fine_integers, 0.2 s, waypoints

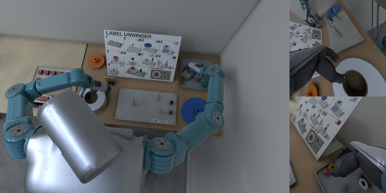R 540 -391 57, -16 35 -92, 90 43 1, 28, tips 15 17 125, 15 76 126, 6 44 75. L 358 101 92, -8 24 -97, -30 92 26, 60, tips 15 -9 124, 21 -84 125, 4 -84 126. Base. Camera 34 -185 1077, 32 3 -95, 10 -100 0
54024,-39081,5668,-14953,-23615,-3070,2785,1517,1712,12461,1498,7642,12572,625,4351,7453,35777,10105,9186,4888,-30403,-3965,5991,1531,-928,12412,2107,-8402,12516,419,-8436,12572,0,0,0

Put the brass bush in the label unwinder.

54439,-39601,4638,-14662,-23849,-2913,2796,1531,1695,12463,1498,7616,12566,623,4346,7458,35763,10105,9189,4886,-30399,-3952,5993,1544,-909,12411,2103,-8409,12513,419,-8431,12576,-10,6,1
